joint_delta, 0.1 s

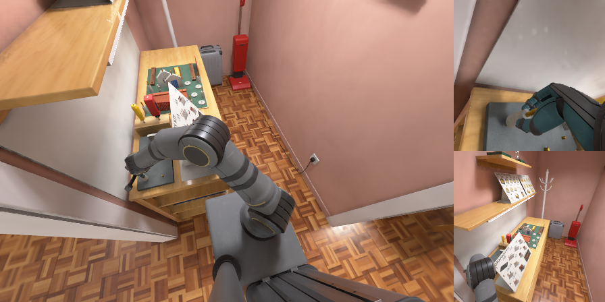R joints -42 40 18 96 -62 17 62, 368 447 85, 0 0 -100, 71 71 0, 15, tips 13 23 105, 18 50 106, 3 50 105. Torso joints 578. Base. Head -15 58. Camera 6 142 716, 51 -14 -85, -26 -97 0

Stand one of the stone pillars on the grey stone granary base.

R494488478521485460530486t501509498i499492498m500499499 B500500500
